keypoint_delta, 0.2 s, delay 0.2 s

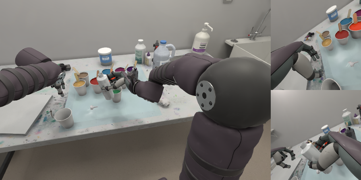R -145 417 520, -94 33 5, 3 -9 100, 43, tips 15 11 140, 21 69 140, 4 68 140, -13 67 136, -27 66 121. L -366 455 508, 1 100 0, 41 0 -91, 39, tips 15 -15 139, 24 -69 140, 6 -69 140, -9 -32 71, -22 -32 62. Camera 625, 0 66 75, 100 0 0

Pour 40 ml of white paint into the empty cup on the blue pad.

R393465433531559531533556501t501528495i499486495m500492497r500496499l500500500 L397485458502501496498501504t500500500i500500500m500499500r500500500l500500500
